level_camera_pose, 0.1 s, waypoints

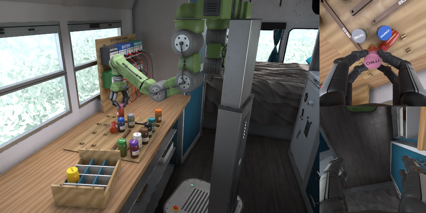R 478 465 1741, 0 100 0, -86 0 50, 126, tips 18 -74 147, 18 74 147, -18 74 147, -18 -74 147. L -233 486 1260, -1 100 1, -76 0 -65, 18, tips 19 16 146, 18 -17 146, -18 -17 146, -18 17 146. Base. Camera 634, 0 37 93, 100 0 0
R619616685500600500414500550126t500500500i500500500m500500500r500500500 L442622565499600501424500435018t500500500i500500500m500500500r500500500 B500500500

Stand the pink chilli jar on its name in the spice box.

R619616685500600500413500550126 L441615562499600500424499435003t499483493i500524490m500524490r500478490
